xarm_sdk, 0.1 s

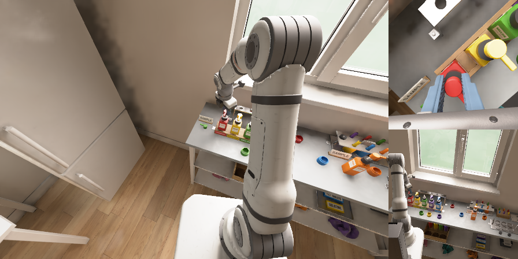R 598 57 166, 16 -21 -97, -80 -60 0, 23. Base. Camera -2 159 750, 61 7 -79, 12 -99 0
arm.set_servo_cartesian([597.8, 56.7, 165.6, -179.9, -15.0, -53.0])
arm.set_gripper_position(179)
base.move(0.0, 0.0, 0.0)

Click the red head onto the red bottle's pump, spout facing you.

arm.set_servo_cartesian([598.0, 56.8, 164.8, -179.9, -14.9, -53.0])
arm.set_gripper_position(349)
base.move(-0.1, 0.0, 0.0)
